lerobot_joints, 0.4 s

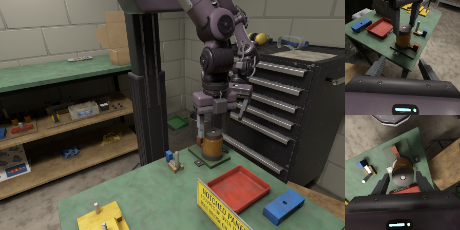R joints 94 7 -144 82 -37 11 -172, 485 -101 877, 0 0 -100, 34 94 0, 63. L joints 7 38 -47 93 -27 -2 -158, 429 22 875, 35 -76 -55, -91 -42 0, 80. Torso joints 875. Base. Camera 860 -488 1197, -75 49 -44, 57 82 -4
{"right_j1.pos": 94.3, "right_j2.pos": 7.4, "right_j3.pos": -144.4, "right_j4.pos": 81.8, "right_j5.pos": -36.7, "right_j6.pos": 10.7, "right_j7.pos": -172.5, "right_grip.pos": 57, "left_j1.pos": 7.2, "left_j2.pos": 38.1, "left_j3.pos": -46.5, "left_j4.pos": 93.1, "left_j5.pos": -27.1, "left_j6.pos": -2.3, "left_j7.pos": -158.4, "left_grip.pos": 73, "t1.pos": 875.4, "forward.pos": 0.0, "left.pos": 0.0, "turn_left.pos": 0.0}

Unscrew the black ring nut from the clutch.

{"right_j1.pos": 89.1, "right_j2.pos": 13.2, "right_j3.pos": -133.3, "right_j4.pos": 80.2, "right_j5.pos": -46.8, "right_j6.pos": 5.8, "right_j7.pos": -143.4, "right_grip.pos": 57, "left_j1.pos": 7.2, "left_j2.pos": 38.3, "left_j3.pos": -46.4, "left_j4.pos": 93.7, "left_j5.pos": -27.3, "left_j6.pos": -2.6, "left_j7.pos": -158.0, "left_grip.pos": 73, "t1.pos": 872.5, "forward.pos": -0.1, "left.pos": -0.2, "turn_left.pos": 0.0}
